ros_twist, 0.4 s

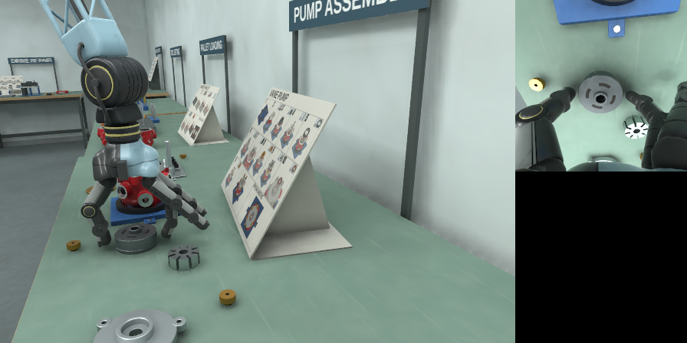R 503 -362 30, 1 -1 -100, 97 -22 1, 90, tips 0 -58 176, 30 125 157, 0 55 178, -30 125 157. Base. Camera 437 -1063 338, 40 87 -28, 90 -42 -2

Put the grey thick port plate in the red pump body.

twist: {linear: {x: 0.001, y: -0.001, z: 0.000}, angular: {x: 0.00, y: 0.00, z: 0.00}}
gripper: {position: 0.087}
thumb: {thumb_x: 0.000, thumb_y: 0.004, thumb_z: 0.000}
index: {index_x: 0.000, index_y: 0.000, index_z: 0.000}
middle: {middle_x: 0.000, middle_y: -0.011, middle_z: 0.000}
ring: {ring_x: 0.000, ring_y: 0.000, ring_z: 0.000}
cmd_vel: {linear: {x: 0.000, y: 0.000}, angular: {z: 0.000}}
